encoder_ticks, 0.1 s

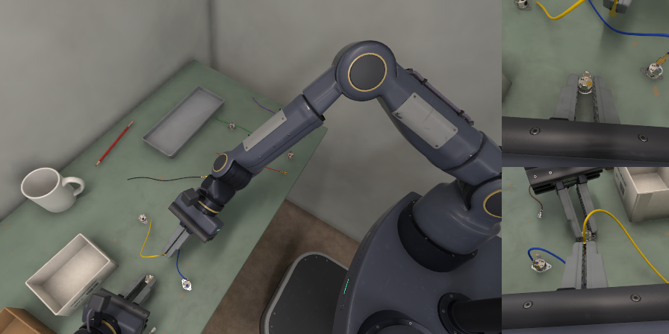R joints -11 73 17 77 63 23 51, 544 209 917, 15 86 -50, 99 -15 3, 2. L joints 45 63 27 67 7 62 64, 555 288 867, 13 -77 -63, -99 -16 0, 15. Torso joints 570. Camera 359 269 1548, 21 -47 -86, -84 -53 8
1927,2881,2238,2928,2766,2304,2630,2,2559,2763,2355,2810,2128,2755,2776,15,570

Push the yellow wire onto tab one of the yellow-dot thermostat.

1938,3005,2238,2745,2708,2501,2640,0,2558,2763,2353,2811,2126,2752,2778,0,570
